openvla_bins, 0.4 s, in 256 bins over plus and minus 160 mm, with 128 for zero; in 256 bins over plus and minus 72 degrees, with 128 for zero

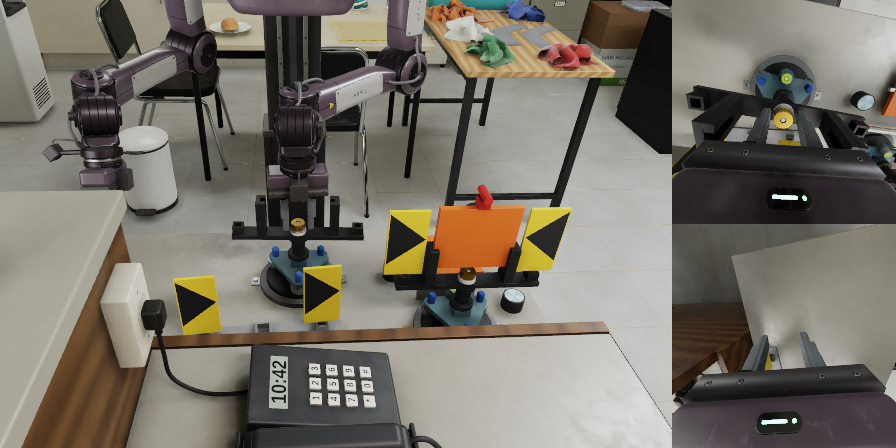R -413 12 982, 0 96 27, -7 -27 96, 44. L -74 -3 1052, -2 81 58, 99 -6 12, 37. Base. Camera 764, 3 -81 -58

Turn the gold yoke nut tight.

128 128 128 128 128 128 101 128 128 128 130 61 80 87 128 128 128
